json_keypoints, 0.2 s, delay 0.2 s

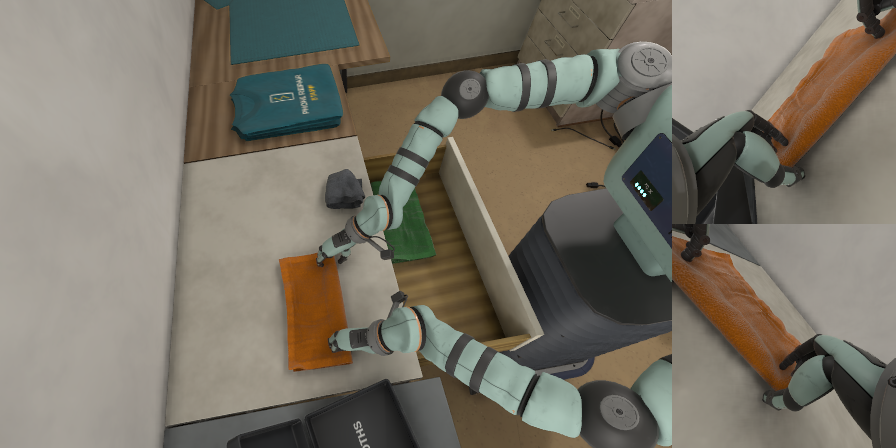R 686 -116 847, 17 1 -98, 98 8 17, 22, tips 13 15 104, 13 63 105, 5 37 63. L 686 86 846, 17 -2 -98, -98 9 -17, 22, tips 12 -15 104, 13 -63 105, 6 -36 63. Base. Camera 691 256 1648, -4 -51 -86, -99 16 -5
{"right": {"points": [665.4, -117.2, 964.8, 665.7, -117.7, 843.0, 706.9, -114.2, 850.3], "thumb": [12.6, 15.5, 104.4], "index": [13.1, 63.4, 105.3], "middle": [4.8, 36.7, 62.8]}, "left": {"points": [665.6, 87.9, 964.7, 665.8, 87.9, 842.8, 706.8, 84.0, 850.1], "thumb": [12.1, -15.4, 104.3], "index": [12.8, -63.3, 105.2], "middle": [5.6, -36.2, 62.8]}, "base": [0.0, 0.0, 0.000]}

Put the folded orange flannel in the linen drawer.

{"right": {"points": [666.9, -117.2, 963.0, 670.5, -117.4, 841.8, 705.0, -114.5, 847.9], "thumb": [12.7, 22.1, 103.9], "index": [13.1, 57.4, 104.8], "middle": [4.8, 36.7, 60.8]}, "left": {"points": [666.3, 88.0, 962.7, 669.4, 87.8, 841.4, 704.6, 84.5, 847.7], "thumb": [13.2, -21.2, 103.7], "index": [13.3, -57.8, 104.6], "middle": [5.6, -36.2, 61.3]}, "base": [0.0, -0.1, 0.000]}
